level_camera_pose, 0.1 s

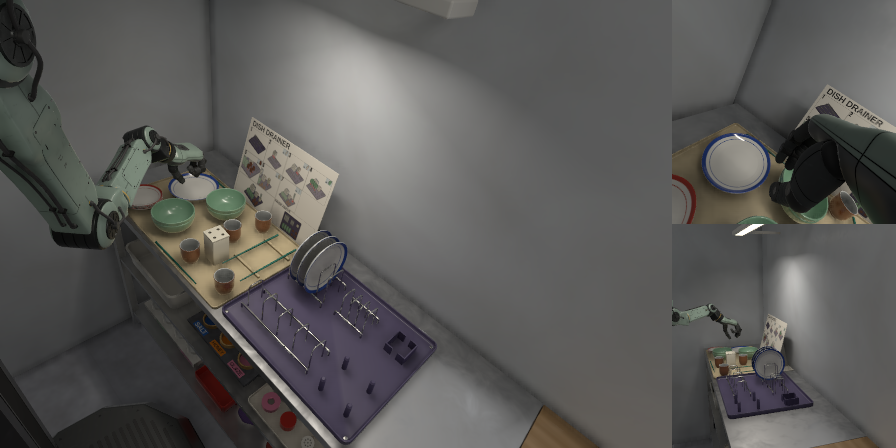R -361 776 1107, 1 97 22, 58 -19 80, 29, tips 19 32 149, 30 80 150, 8 81 150, -13 49 80. Base. Camera 1729, 10 63 77, 99 -16 0
R410694527501597522558481580029t500500500i500500500m500500500r500500500 B500500500

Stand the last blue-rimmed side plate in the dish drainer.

R403704532505597522549479585030i500499500
